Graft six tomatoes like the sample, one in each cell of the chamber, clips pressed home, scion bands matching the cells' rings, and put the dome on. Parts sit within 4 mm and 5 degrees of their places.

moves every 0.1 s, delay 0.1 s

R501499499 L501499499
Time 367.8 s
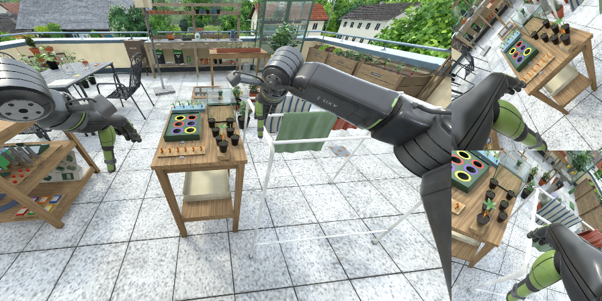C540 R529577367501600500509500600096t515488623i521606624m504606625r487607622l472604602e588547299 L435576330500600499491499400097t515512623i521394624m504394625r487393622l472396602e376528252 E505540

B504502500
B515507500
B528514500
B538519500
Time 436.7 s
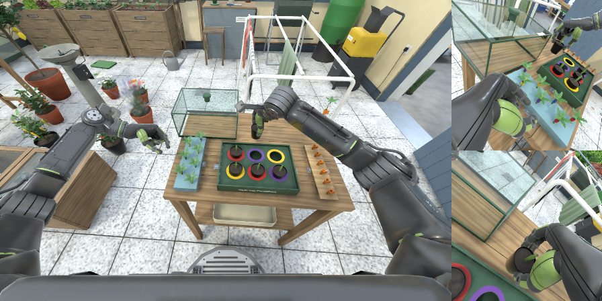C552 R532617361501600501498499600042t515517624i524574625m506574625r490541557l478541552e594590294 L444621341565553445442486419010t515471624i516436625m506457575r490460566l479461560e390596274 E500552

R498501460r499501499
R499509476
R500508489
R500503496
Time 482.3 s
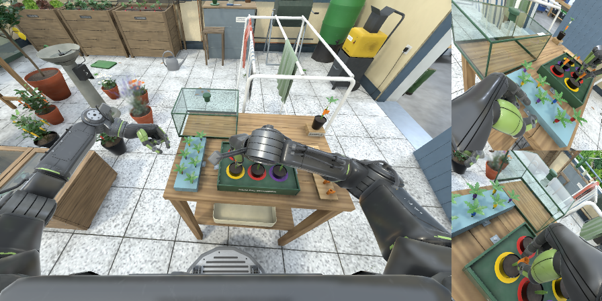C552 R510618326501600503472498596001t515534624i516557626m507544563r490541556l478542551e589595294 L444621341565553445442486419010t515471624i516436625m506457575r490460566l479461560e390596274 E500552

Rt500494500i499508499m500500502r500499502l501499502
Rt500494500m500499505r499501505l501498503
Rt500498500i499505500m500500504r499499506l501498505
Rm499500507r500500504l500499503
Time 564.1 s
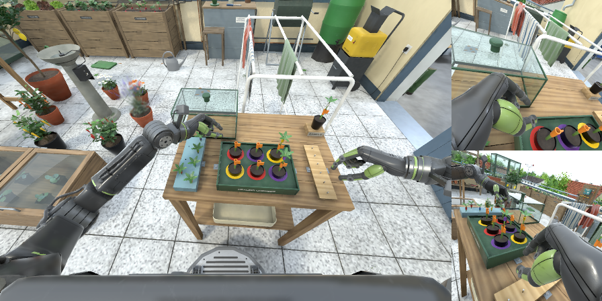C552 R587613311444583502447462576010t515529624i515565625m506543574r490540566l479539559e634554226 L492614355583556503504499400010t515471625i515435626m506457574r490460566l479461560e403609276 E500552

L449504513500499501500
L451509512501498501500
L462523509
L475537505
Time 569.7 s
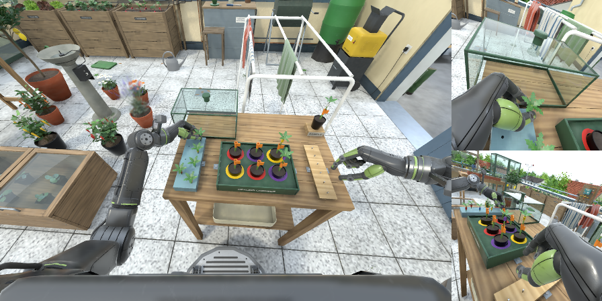C552 R587613311444583502447462576010t515529624i515565625m506543574r490540566l479539559e634554226 L474627364582557506507499400000t515463625i516443626m506457571r490460563l479461557e426627266 E500552

L499475499
L502470498
L506464496
L517467493e509495512
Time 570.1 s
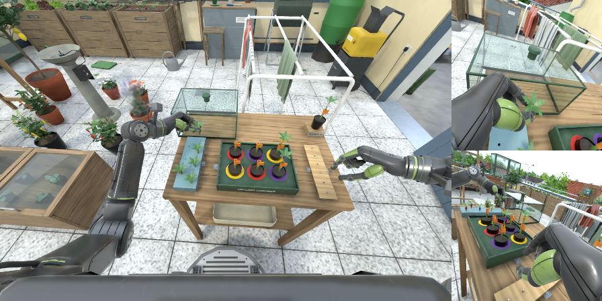C552 R587613311444583502447462576010t515529624i515565625m506543574r490540566l479539559e634554226 L474616364582557506507499400000t515463625i516443626m506457569r490459561l479461555e425624270 E500552

L531477488500501499500e515500507
L541487484499501499500e510501503
L545495482e503500501
L545498482500500499500e503500501
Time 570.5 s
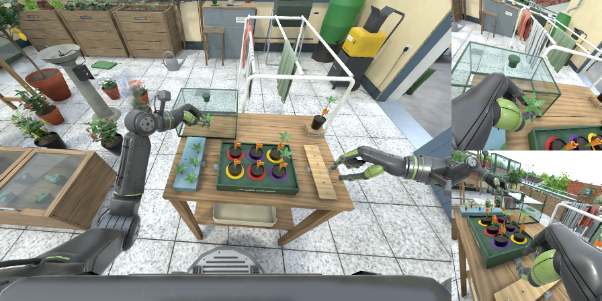C552 R587613311444583502447462576010t515529624i515565625m506543574r490540566l479539559e634554226 L486606359582557504506499400000t515463625i516443626m506457569r490459561l479461555e429624273 E500552

L545499482500500498500e504500502
L546499482e506498506
L546499482499501499500e504494510
L546498482e503491514
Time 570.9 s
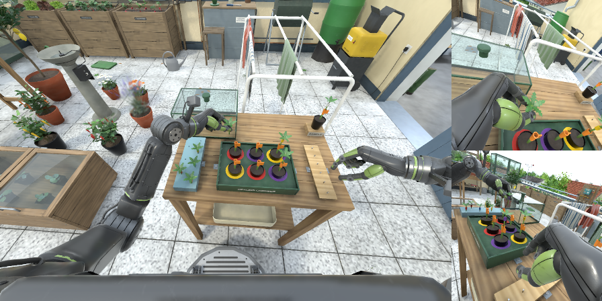C552 R587613311444583502447462576010t515529624i515565625m506543574r490540566l479539559e634554226 L506606352583556504507498400000t515463625i516443626m506457569r490459561l479461555e430623274 E500552

L544499483499500499500e503489517
L538499485e504490516
L527499488500500499500t501496498i500505498m500499499l500499500e504491513
L516498492e503494509
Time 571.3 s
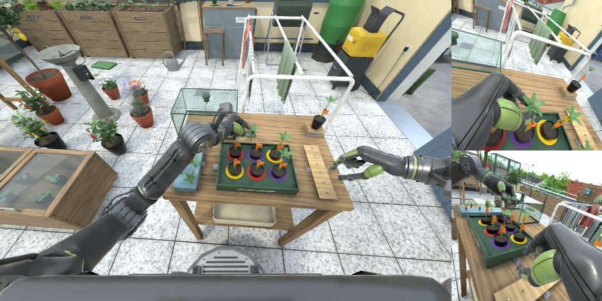C552 R587613311444583502447462576010t515529624i515565625m506543574r490540566l479539559e634554226 L525606345583555503506497400000t515463625i516443626m506457569r490459561l479461555e432619281 E500552

hold
L500499499
hold
hold
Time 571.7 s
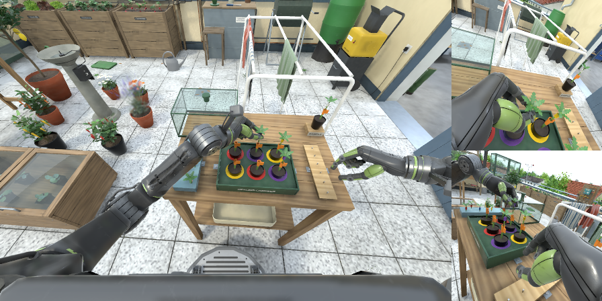C552 R587613311444583502447462576010t515529624i515565625m506543574r490540566l479539559e634554226 L529606343584555503506497400000t515463624i516444625m507456568r490459561l479460555e432618283 E500552

L499502499
L499504500
L498505500
L498504500
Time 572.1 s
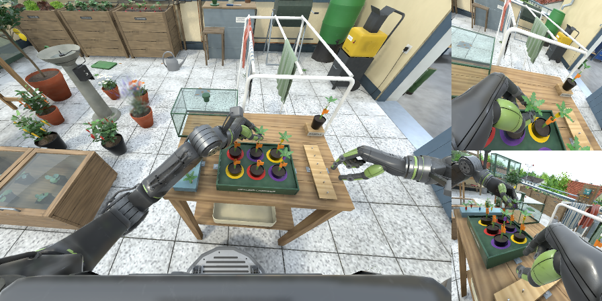C552 R587613311444583502447462576010t515529624i515565625m506543574r490540566l479539559e634554226 L529607343583555503506497400000t515463624i516444625m507456568r490459561l479460555e432618282 E500552

L499505499
L499505499
L499506499
L499506499
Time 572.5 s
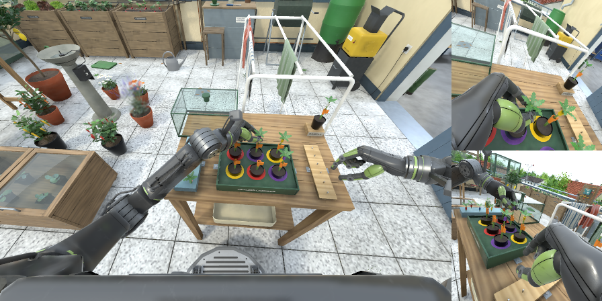C552 R587613311444583502447462576010t515529624i515565625m506543574r490540566l479539559e634554226 L529610343584555503506497400000t515463624i516444625m507456568r490459561l479460555e432619281 E500552

L499504499
hold
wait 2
Lt500498500i500502500
Lt499500500i500501500
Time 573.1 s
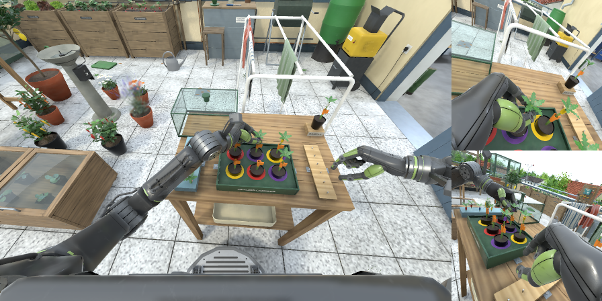C552 R587613311444583502447462576010t515529624i515565625m506543574r490540566l479539559e634554226 L529611343584555503506497400000t515463624i516444625m507456568r490459561l479460555e432619280 E500552

Lt500502500i500498500
Lt500504500i499496500
Lt500507500i499492500m500500501r500500501l500500501
Lt500506500i499493500m500500502r500500502l500500502
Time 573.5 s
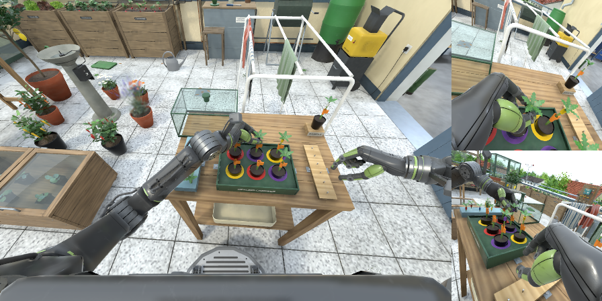C552 R587613311444583502447462576010t515529624i515565625m506543574r490540566l479539559e634554226 L529611343584555503506497400002t515465624i516442626m507456568r490459561l479460555e432619280 E500552

Lt500503500r500501503
Lm500500502r500501503l500500502
L494498499m500500502r500500502l500500502
L484498498m500500502r500500502
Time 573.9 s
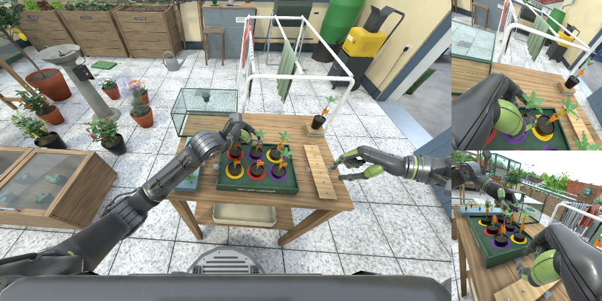C552 R587613311444583502447462576010t515529624i515565625m506543574r490540566l479539559e634554226 L529611343584555503506497400010t515471624i515436626m507456571r490460564l479460557e432619280 E500552

L474498497m500500502
L467498496l500501501
L461499493m500500502e464494488
L455501488500501500500
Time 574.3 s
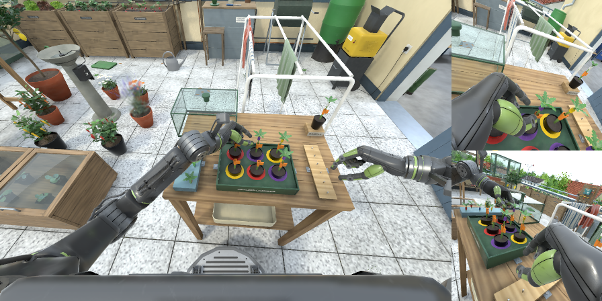C552 R587613311444583502447462576010t515529624i515565625m506543574r490540566l479539559e634554226 L520611343584555503506497400011t515470624i515435626m507456573r490460566l478460559e424619278 E500552

L451502486501502501500
L450503485m499501500
L451502486
L451502486501502500500
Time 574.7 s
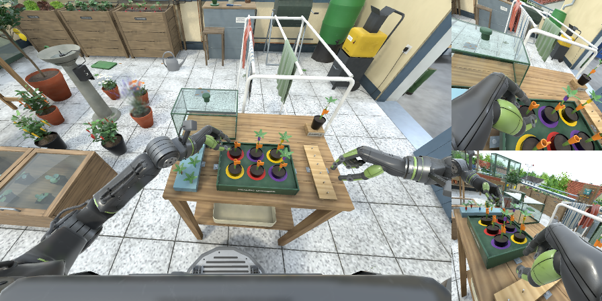C552 R587614311444583502447462576010t515529624i515565625m506543574r490540566l479539559e634554226 L500613338583556503505498400010t515470624i515435626m507456574r491460566l478461560e404615268 E500552

L451502485
L450502485500502501500
L450502486
L451502486501502501500
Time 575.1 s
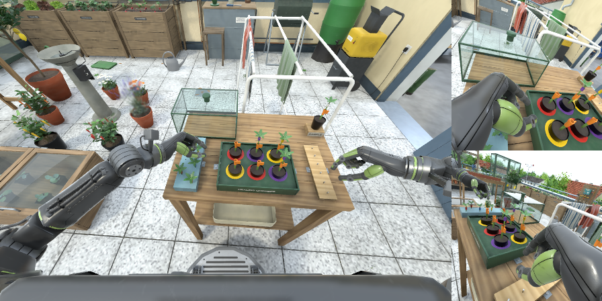C552 R587614311444582502447462576010t515529624i515565625m506543574r490540566l479539559e634554227 L479614332583556501503498400010t515470624i515435626m506457574r491460566l478461560e385604255 E500552

L453505486
L454508487500502500500
L460515489500501500500
L472528493e494487486
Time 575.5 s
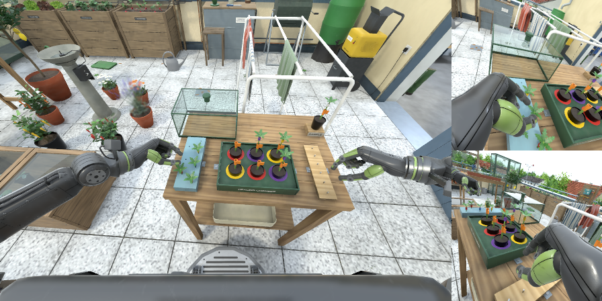C552 R587613311444583502447462576010t515529624i515565625m506543574r490540566l479539559e634554227 L459616326582557500501499400010t515470624i515435626m506457574r491460566l478461560e371582243 E500552

L484536496e503513491
L493532498
L498521499
L500510499
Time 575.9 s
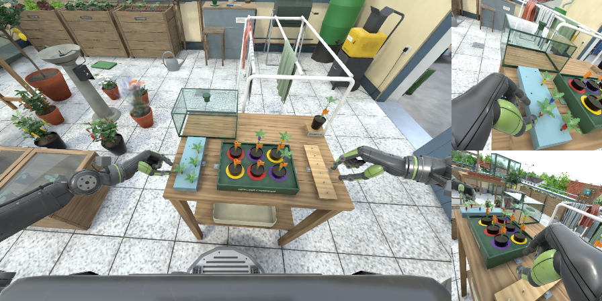C552 R587613311444583502447462576010t515529624i515565625m506543574r490540566l479539559e634554227 L450629324582557501501499400010t515470624i515435626m506457574r491460566l478461560e370582239 E500552

hold
hold
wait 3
L500499500
hold
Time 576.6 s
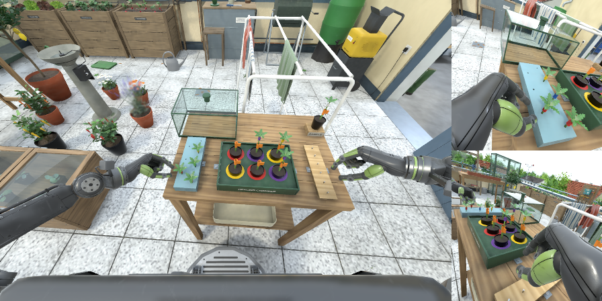C552 R587613311444583502447462576010t515529624i515565625m506543574r490540566l479539559e634554227 L450632324582557500501499400010t515470624i515435626m506457574r491460566l478461560e371584238 E500552

hold
L500499500
Le504511495
Le508521490
